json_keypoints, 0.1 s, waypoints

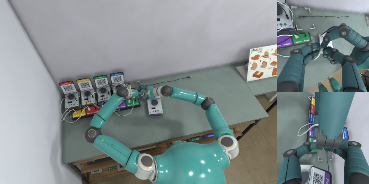R 596 149 244, 46 70 -55, 76 1 65, 7, tips 0 -14 129, 12 10 131, -12 10 131. L 582 156 256, 38 -49 -79, -29 -87 40, 15, tips 0 17 146, 12 -15 147, -12 -15 147. Base. Camera -212 320 1388, 58 -12 -80, -22 -98 -1
{"right": {"points": [541.7, 64.6, 309.9, 586.1, 148.8, 235.5, 606.7, 149.1, 253.1], "thumb": [0.0, -14.3, 129.2], "index": [11.5, 9.9, 130.7], "middle": [-11.5, 10.0, 130.8]}, "left": {"points": [536.2, 214.9, 350.6, 576.6, 141.4, 263.1, 586.8, 171.5, 249.3], "thumb": [0.0, 16.6, 145.6], "index": [11.5, -15.4, 146.8], "middle": [-11.5, -14.9, 147.1]}, "base": [0.0, 0.0, 0.000]}

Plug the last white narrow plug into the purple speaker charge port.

{"right": {"points": [542.2, 64.5, 310.2, 588.8, 148.8, 238.0, 604.1, 149.0, 250.9], "thumb": [0.0, -8.3, 124.8], "index": [11.5, 6.1, 128.9], "middle": [-11.5, 6.6, 129.5]}, "left": {"points": [535.3, 216.0, 351.6, 576.9, 146.0, 262.5, 584.7, 169.1, 252.0], "thumb": [0.0, 13.5, 145.5], "index": [11.5, -10.4, 146.8], "middle": [-11.5, -9.1, 147.0]}, "base": [0.5, 0.1, 0.001]}
